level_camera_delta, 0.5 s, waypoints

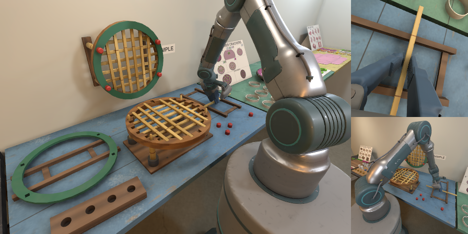R 241 490 941, 37 87 33, 68 -1 -74, 18. Base. Camera 516, 0 54 84, 100 0 0

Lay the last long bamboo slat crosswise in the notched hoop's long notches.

R500497499500500500482 B500500500
